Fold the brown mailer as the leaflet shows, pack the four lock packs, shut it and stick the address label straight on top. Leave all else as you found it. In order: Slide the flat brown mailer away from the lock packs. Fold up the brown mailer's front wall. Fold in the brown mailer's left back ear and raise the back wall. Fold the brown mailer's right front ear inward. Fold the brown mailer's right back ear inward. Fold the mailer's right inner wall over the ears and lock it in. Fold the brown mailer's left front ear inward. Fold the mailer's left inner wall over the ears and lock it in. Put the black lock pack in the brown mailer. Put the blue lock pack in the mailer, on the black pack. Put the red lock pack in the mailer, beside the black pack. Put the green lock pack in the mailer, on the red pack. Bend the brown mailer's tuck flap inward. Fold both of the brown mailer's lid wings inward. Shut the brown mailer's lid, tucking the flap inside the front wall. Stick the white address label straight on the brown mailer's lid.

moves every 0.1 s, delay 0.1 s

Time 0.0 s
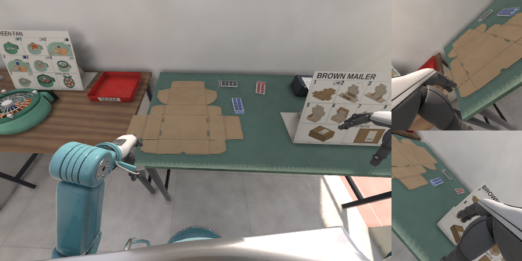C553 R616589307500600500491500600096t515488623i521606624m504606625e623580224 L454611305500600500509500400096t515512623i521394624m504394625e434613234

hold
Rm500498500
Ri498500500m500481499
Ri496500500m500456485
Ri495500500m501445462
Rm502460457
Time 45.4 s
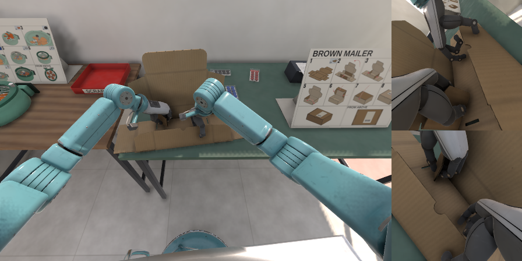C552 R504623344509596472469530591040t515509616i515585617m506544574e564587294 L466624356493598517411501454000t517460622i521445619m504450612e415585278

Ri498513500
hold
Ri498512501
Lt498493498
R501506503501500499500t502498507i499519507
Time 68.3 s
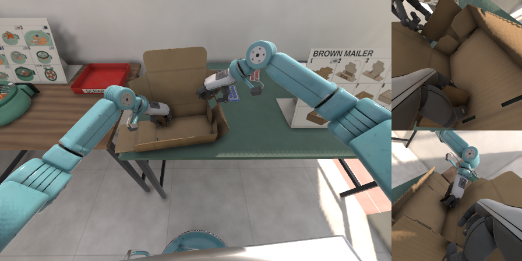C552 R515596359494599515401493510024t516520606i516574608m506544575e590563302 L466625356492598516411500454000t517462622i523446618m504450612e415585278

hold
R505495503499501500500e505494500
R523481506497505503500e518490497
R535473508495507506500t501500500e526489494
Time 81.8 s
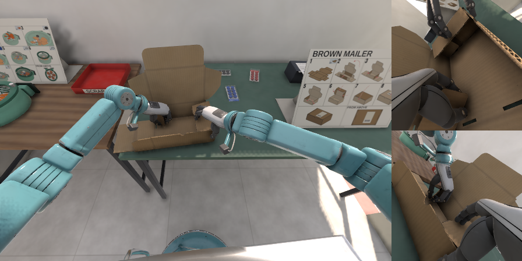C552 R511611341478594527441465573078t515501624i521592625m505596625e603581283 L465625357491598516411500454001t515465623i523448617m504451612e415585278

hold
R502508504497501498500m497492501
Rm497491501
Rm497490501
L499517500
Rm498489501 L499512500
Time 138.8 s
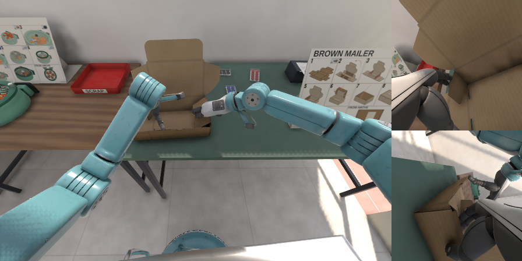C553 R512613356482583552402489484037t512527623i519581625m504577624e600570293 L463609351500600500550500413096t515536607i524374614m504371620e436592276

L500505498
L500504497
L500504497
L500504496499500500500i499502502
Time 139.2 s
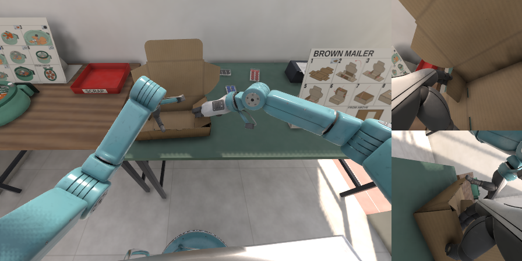C553 R512613356482583552402489484037t513527623i519581625m504577624e600570293 L463611350500600501550501413096t515536607i524373613m504371620e435594275

L500504495i498503503
Rt500502499i501498500 L500504495i497503503m500502501
L500505496i496507505
L500506496i496507504m501503501
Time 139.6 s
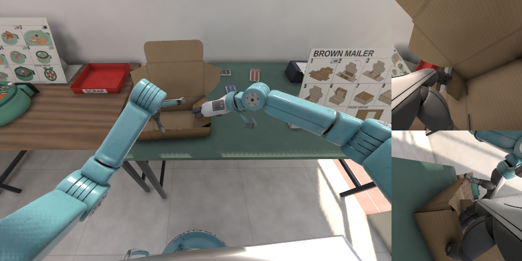C553 R512613356482583552402489484037t513527623i519581625m504577624e600570293 L463611348499600501550501413096t515536607i524372612m504371620e435594274

L500507495i496509505
L500508496i496508505m502502502
L500508497i497505503m503501501
Lm504500501
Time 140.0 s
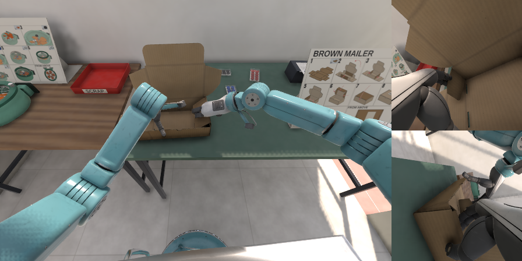C552 R512613357482583553402489484037t513527623i520581625m504577624e600570293 L463612347499600503550503413096t515536607i523373613m503372620e435596273

Rt500501500 Li498505503m505500500
Ri500498500 Lm506500500
hold
Rt500502500 Li498504503m505501499
Lm504500499
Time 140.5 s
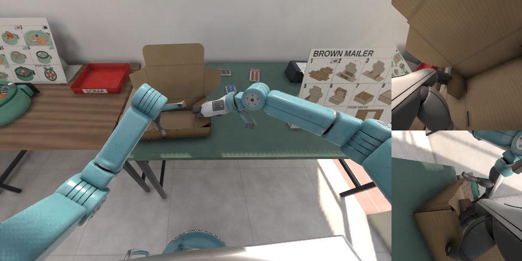C552 R512613357482583552402489484037t513527623i519581625m504577624e600570293 L463612347499600503550503413096t515536607i523373613m505371620e435596273

Ri500499500 Lm503500499
Lm501502500
Lt492494505m499500500
R500501501 Lt492487510i498504503m499500501
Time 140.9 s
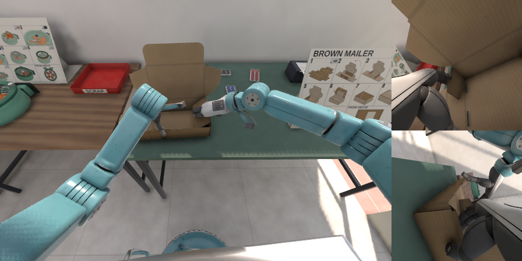C552 R512613356482583552402489484037t513527623i519581625m504577624e600570293 L463612347499600503550503413096t513535608i524372612m505370618e435596273

Lt494487509m499503503
Lt496487508
Lt496485507m501505504
Ri499498500 Lt495482506m502505503
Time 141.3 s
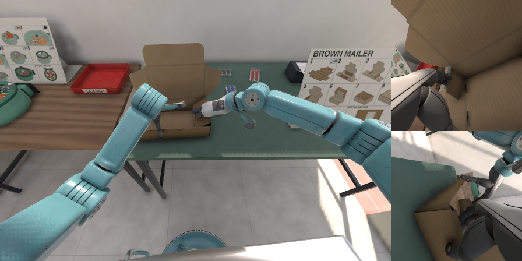C552 R512613357482583553402489484037t513527623i519581625m504577624e600570293 L463612347499600502550503413096t506522618i523372612m503371620e435596273

Rt499501500 Lt492479505m503506503
Ri500498500 Lt494483503m504504501
Lt497495501i499502501m504502500
Lt496506497m503500499
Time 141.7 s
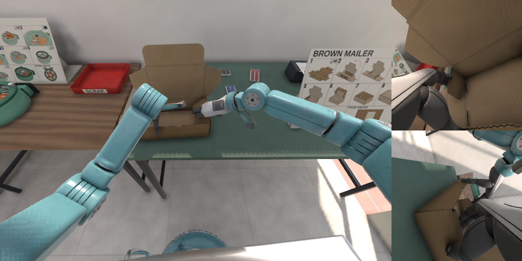C552 R512613357482583552402489484037t512527623i519581625m504577624e600570293 L463612347499600502550503413096t498502623i523373613m505373621e435596273

hold
Lt494512494i498505503m499499499
Lt497506497m498499500
Lt498502499i499503502m498498500
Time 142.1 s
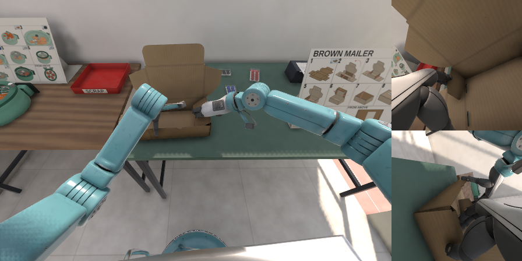C552 R512613357482583552402489484037t512527623i519581625m504577624e600570293 L463612347499600503550503413096t492513618i522375614m504371619e435596273

Lt500498501m499500501
Ri501498500 Lm500501500
Lt500496501m501501500
Lt499495501m502501500
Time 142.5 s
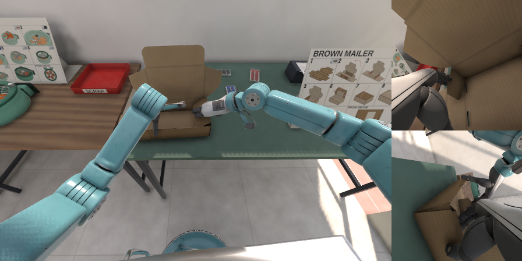C552 R512613357482583553402489484037t512527623i519581625m504577624e600570293 L463612347499600502550503414096t492512618i522375614m503371619e435596273

Lt498496501m503502501
Li500501501m504503501
Rt500501499 Lt500499501
Lt502500501m503503502
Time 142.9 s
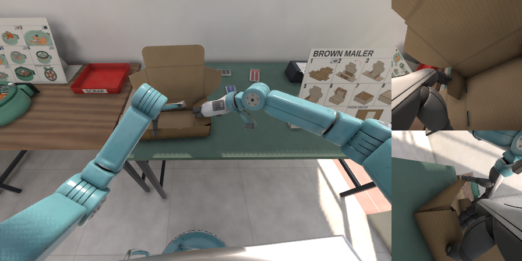C552 R512613357482583553402489484037t512527623i519580625m504577624e600570293 L463612347499600502550503414096t490509619i523374613m505371619e435596273

Ri500499500
hold
Rt500502500 Lt501495502m498502501
Lt501494502m497502501
Lm496503501
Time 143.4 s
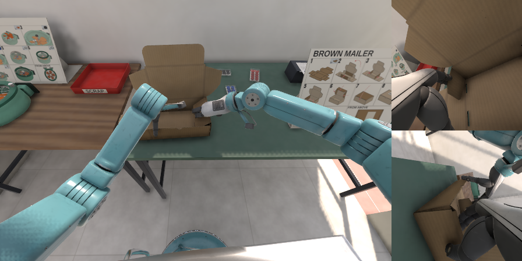C552 R512613357482583552402489484037t512527623i519580625m504577624e600570293 L463612347499600503550503413096t492509620i523373613m504371620e435596273

Lt501498501m498504501
Li500503502m501504501
Lt500501500m504503501
hold
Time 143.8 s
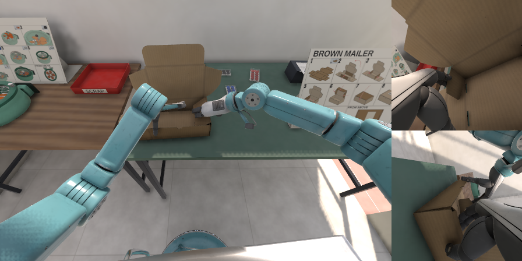C552 R512613357482583552402489484037t512527623i519580625m504577624e600570293 L463612347499600502550503413096t492507620i522373613m501372620e435596273

hold
Rt501502500 Lt500499500m502500501
Lm503501502
Lm504502503
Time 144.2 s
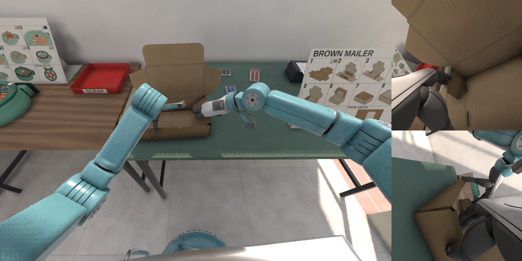C552 R512613357482583553402489484037t513527623i519580625m504577624e600570293 L463612347499600502550503413096t492507620i523372612m503371619e435596273

Lm504503502
Lm504504502
Lm504503500
Ri499500500 Li498503502m503501499
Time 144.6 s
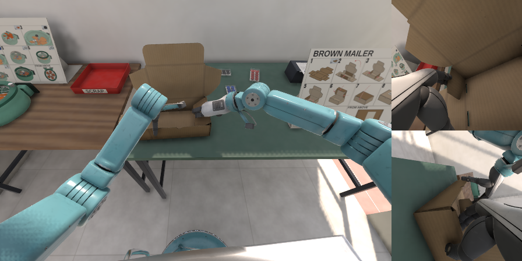C552 R512613357482583553402489484037t513527623i519580625m504577624e600570293 L463612347499600503550503413096t492507620i524372612m505371620e435596273

Li498503502m502500499
Rt500502499 Li498503502m500501500
L499505500m499503501
Rt502496501i503500500m500497501 Lm498504503
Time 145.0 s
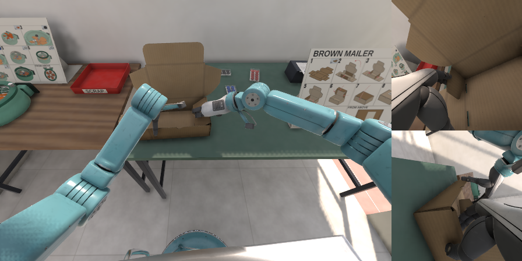C552 R512613357482583552402489484037t513527623i518581625m504577624e600570293 L463612347499600502550503413096t492507620i524370611m504370618e435596273

R500503500501501499500t502495501 Li499504503m499505504
R500505500502501499500m500497501 Lm500504504
R501507500502501499500m500496501 Lm502505504
R501506500502501498500t501498500m500496500 Lm503505502
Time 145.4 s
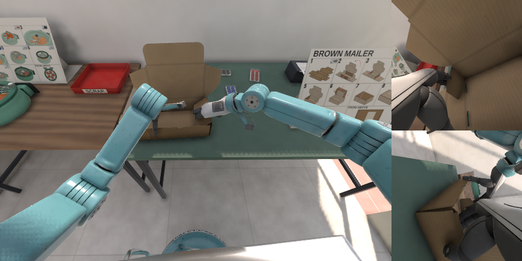C552 R512614356483582555402490485040t514522624i521581625m504574625e600570293 L463612347499600502550503413096t492507620i524371612m503372621e435596273

R501506500502501498500m499500500
R501506501502501498500t501505500i500495500m500499500
R501506501m500499500
R501506501502500498500
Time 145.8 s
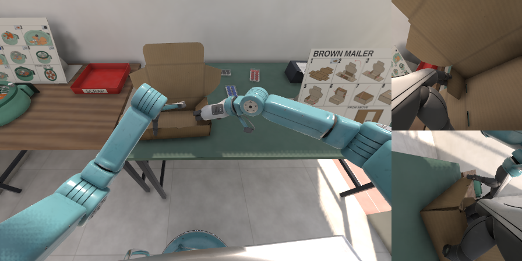C552 R513616356486581557401493486036t516525624i521579625m504573625e600571292 L463612347499600503550503413096t492507620i525371612m504373621e435596273

R501506501502501498500t500504500i500496500m500497500
R501506500502501499500i500496500
R501505500502501499500t500504499i500495499m500496499
R501505500502500498500t500505499i500495499m500496499
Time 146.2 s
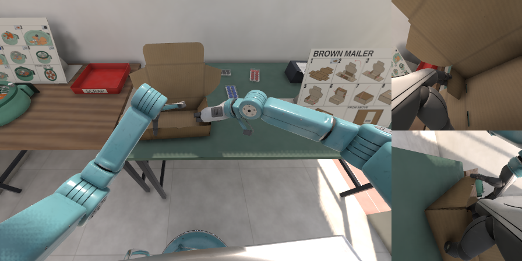C552 R513618356488580559401494487029t516529624i521576625m504571625e600572292 L463612347499600503550503413096t492507620i525371612m504373621e435596273

R500503501501500499500t500506498i500495499m500496499
Rt500506499i500495500
Rt500505499i500495500m500496500
Rt500506498i500494499m500496499
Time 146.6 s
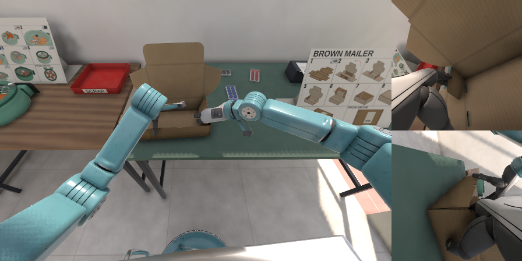C552 R513619356489579560401496487022t516533623i521572625m504568625e600572291 L463612347499600503550503413096t492507620i525371612m504373621e435596273

Rt501508498i500493499m500494499
Rt501509498i500493499
Rt501510498i500493499
Rt501511496i500492498m501494498
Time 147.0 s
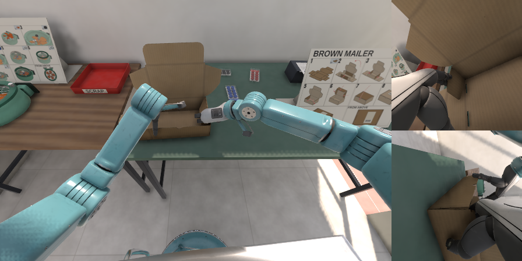C552 R514619356489579560401496487019t516535623i521570625m504566625e600572291 L463612347499600503550503413096t492507620i525371612m504373621e435596273

Rt501513496i500491498m501493498
Rt501514496i499490498m501492498
Rt502514496i499490498
Rt502516494i499489497m500492497
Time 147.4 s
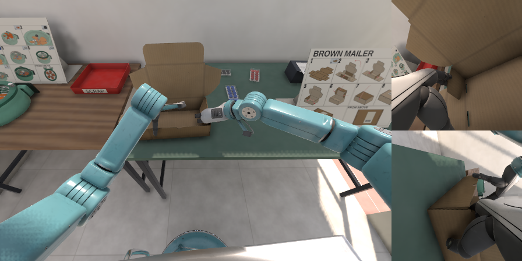C552 R514619356489579560401496487017t516535623i521569625m504566625e600572291 L463612347499600503550503413096t492507620i525371612m504373621e435596273

Rt502517494i500488497m500491497
hold
hold
hold
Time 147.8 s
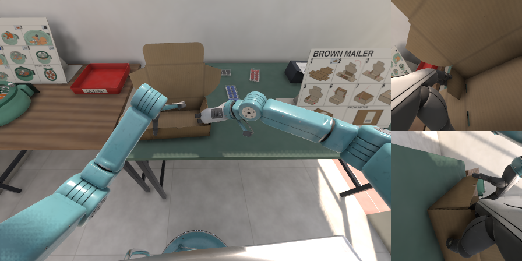C552 R514619356489579560401496487015t516535623i521568625m504565625e600572291 L463612347499600503550503413096t492507620i525371612m504373621e435596273

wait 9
R499501500
R498502500
R497502500
R496502500t503521492i499488497m500491497
Rt504524490i499486496m500490496 Lm500497497
Rt504526488i499485495m500489495 Li499502501m500495496
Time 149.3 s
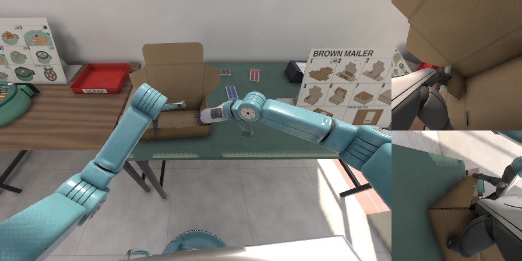C552 R513619356489579560401496487015t515535623i521567625m504564625e599573292 L463612347499600502550503413096t492507620i524371611m504374621e434596273

Rt505526488 Li499502502m500494496
Rt505525489 Lm501495497
R500500500 L500500500500500500500m501499500
R500500501 L500500501m502503503
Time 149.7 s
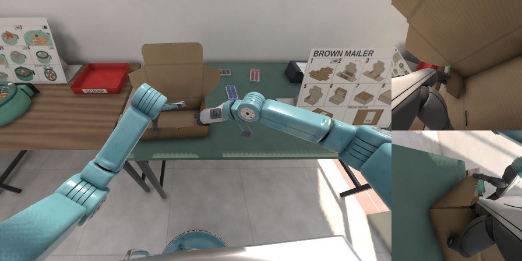C552 R513619356489579560401496487012t515537622i521566625m504564625e599573292 L463613347499600502550502414096t492506620i523369610m504367617e435596273

Lm501505504
L500501500m500505503
Lm499506503
Lm498507503
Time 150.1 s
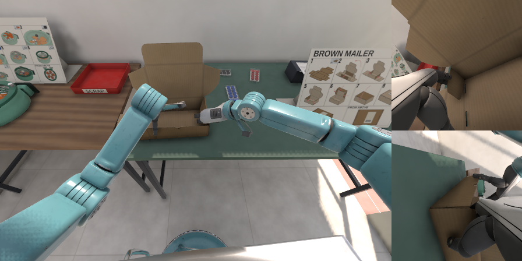C553 R513619356489579560401496487012t515538622i521566625m504564625e600573291 L463612347499600503550503413096t492507620i524371612m504371620e435596272

R500500501501500501500 L500503499498500499500i499502501
R499500501503501502500 L500505498496500498500m500504501
R499500501504501502500 Lm502500500
Lm504497499
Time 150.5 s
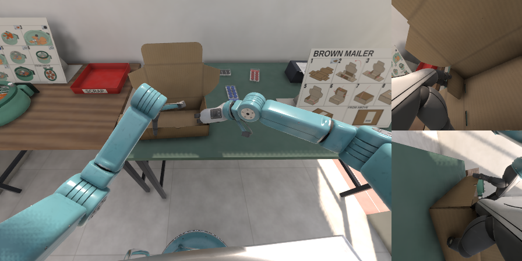C552 R513619357488577562401495487012t515538622i521566624m504564625e600574291 L463612347500600502550502413096t492506620i524370610m502375621e435596273

L499505499497500499500m505495498
Lm506494497
hold
L500505500
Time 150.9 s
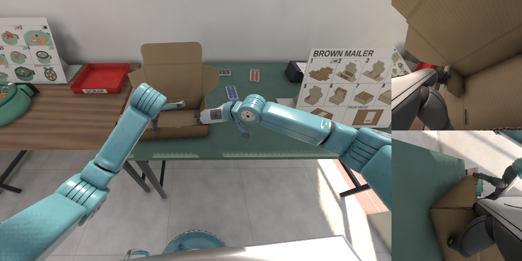C552 R513619357488576564401495487012t515538622i521566624m504564625e600574291 L463613347500600501550501413096t492506620i524369609m506368618e435596273

Lm501503501
Lm498507503
Lm496510504
L500499499t522504503i497521512m499523506
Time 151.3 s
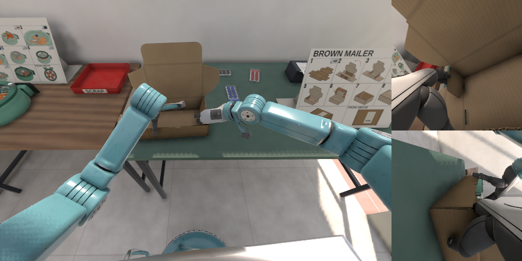C552 R513619357488576563401495487012t515538622i521566624m504564625e600574291 L463613347499600502550502413096t492506620i524369609m504372619e435596272

L501483499t523503504i497522513
L504471498497502499500
L510474501499509500500t507504499i498512506
Rt505522490i500485495m501488495 L515485503500516502500t502504499i500507503e496491509
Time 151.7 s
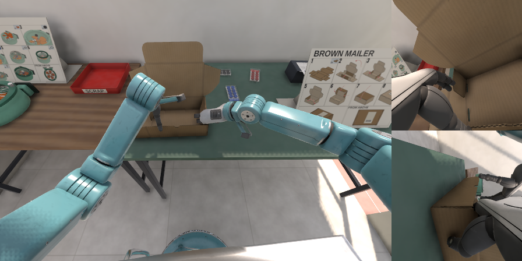C553 R513619357488576563401495487011t515538622i521566624m504564625e600574290 L464605346500600500547500412096t514510624i521389622m504392624e436594275

L517491504501519502500i500506503e488489510
L518493505501519502500e483485512
L518495506501519502500i500503501e482482512
L518496506501519502500e482480512
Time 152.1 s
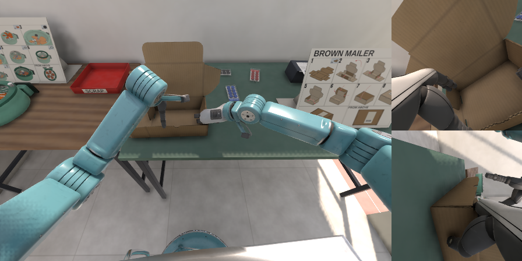C553 R513619357488576563401495487011t516538622i522566625m504564625e600574290 L471601348496600502522502402096t515514622i521396625m504392624e432589279

L518497506501519501500i500506501e484480512
L518498507500520501500i500506500e490485509
L517499508500520501500i500505500e497490506
L518500508501519502500i500504500e501494505
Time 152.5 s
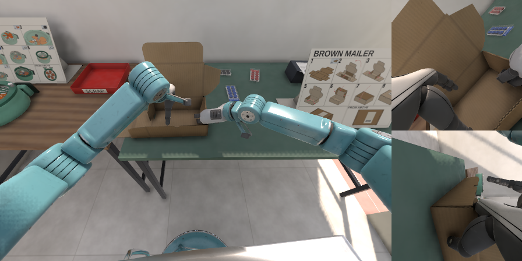C553 R513619357488576563401495487011t516539622i522566625m504564625e600574290 L479600351494600504494503400096t515514622i521403626m504392624e426581284

L518500508502519502500i500505500
L518500508501519501500
L518500508501519501500i500504500
L517501509501519502500i500504500
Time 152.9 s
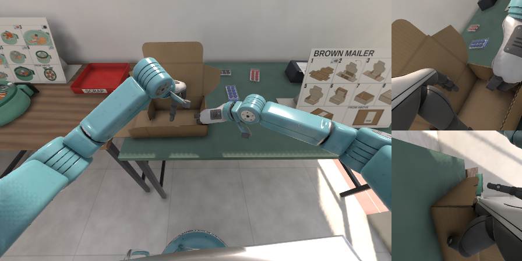C553 R513619357488576563401495487011t516539622i522566625m504564625e600574290 L486600354493600507466504406096t515514622i521408625m504392624e427578286

L517501509501519502500i500505500
Rt505521491 L517501508501519502500i500504500
L517501508502519501500i500505500
L517501509502519501500i500505500
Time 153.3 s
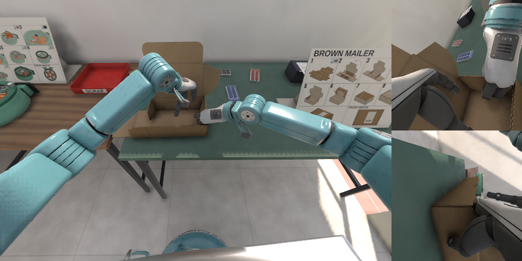C553 R513619357488576563401495487011t516539622i522566625m504564625e600574290 L494600358492599510441504419096t515514623i521414625m504392624e430575289

L517501510501519502500i500505500
L517502510501519502500i500505500
L517502509501519502500i500505500
L516502509502519502500i500505500
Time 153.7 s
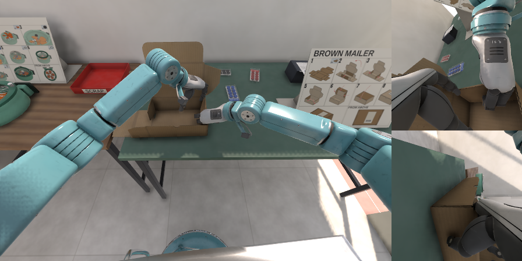C553 R513619357488576563401495487011t516539622i522566625m504563625e600574290 L502601363493599514419503441092t515514623i521421625m504392624e437570293

L516501510502519502500i500505500
L516502511501520502500i500505500
L516503510501520502500i500505500e525475508
L513502509501517502500i500505500e523474507
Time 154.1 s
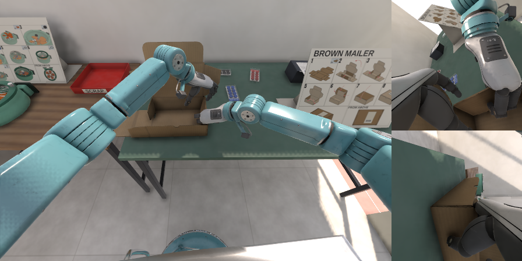C553 R513619357488576563401495487011t516539622i522566625m504563625e600574290 L508602367494598517407501463089t515514623i521426626m504392624e444565295

L507500506501509501500i500505500m500499500e514484504
Li500506500e505495501
Li500506500
Li500506500
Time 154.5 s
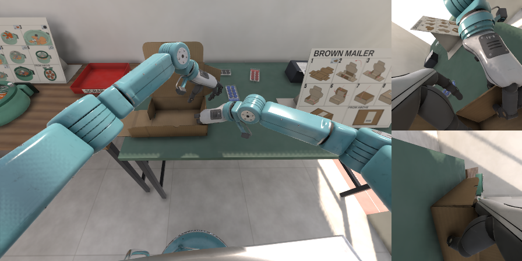C553 R513619357488576563401495487011t516539622i522566625m504563625e600574290 L511602369495598519403500475086t515514623i521433626m504391624e450558297

Li500506500
Rt505520491m500488494 Li500506500
Li500506500
Li500506500
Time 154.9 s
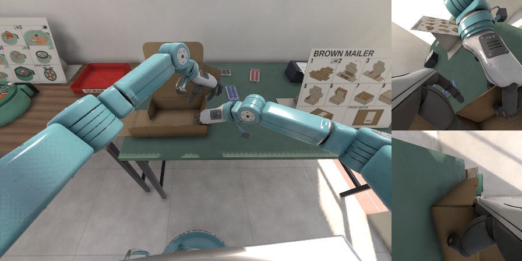C553 R513619357488576563401495487011t517539622i522566624m504563625e600574290 L511602369495598519403500474082t515514623i521442626m504391624e450558297

Li500506500
Li500506500
Lt500487504i500507497m500505501
Lt500497501i500503499m500503501
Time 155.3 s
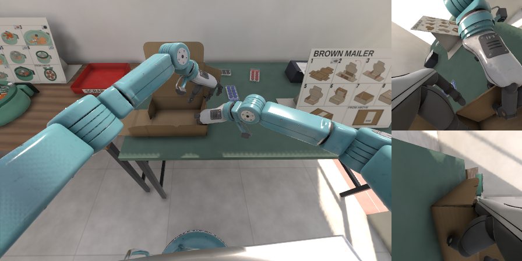C553 R513619357488576563401495487010t517539622i522566624m504563625e600574290 L511602369495598519403500474079t515513623i521448626m504391624e450558297

Lt500497501m500505501
Lt500497500m500505500
hold
Lt500496500m500505500
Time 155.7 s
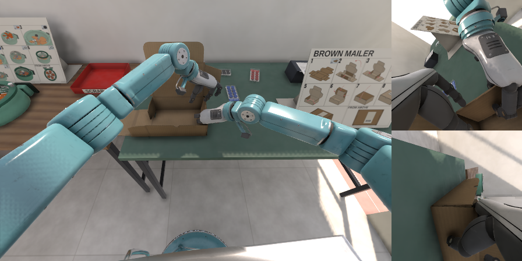C553 R513619357488576563401495487010t517539622i522566624m504563625e600574290 L511602369495598519403500474065t515505625i521449625m505399625e450558297

Lt500497499m500505500
Lt500496500m500505500
Lt500496500m500505500
L501501500t500495500m500505500
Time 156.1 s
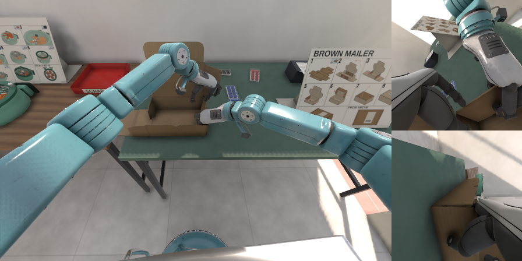C553 R513619357488576563401495487010t517539622i522566624m504563625e600574290 L511602369495598519403500474058t516500625i521449625m505405625e450558297

Lt500495500m500505500
L502501500t499495500m500505500e500496501
L502501500t499495500m500505500e500495501
Rt504519492m501488494 Lt500495500m500505500e500497501
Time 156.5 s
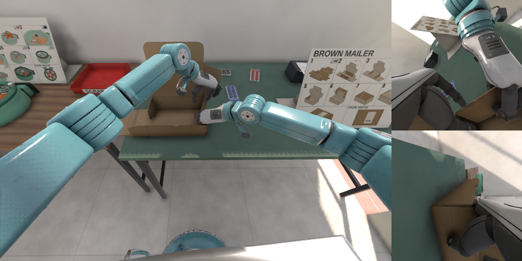C553 R513619357488576563401495487010t517539622i522566624m504563625e600574290 L511603369495598519403500474050t515495625i521449625m505410625e450557297

Lt500494500m499505500
Lt500494500m499505500
Lt500493500m500505500
Lt500493500m500505500
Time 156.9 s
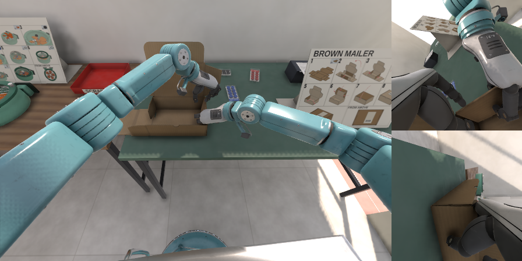C553 R513619357488576563401495487010t517539622i522566624m505563624e600574290 L511603369495598519403500474039t515487625i521449625m504417625e450557297

Lt500493500m500505500
Lt500493500m500505500
Lt500494500m500505500
Lt500494500m500505500
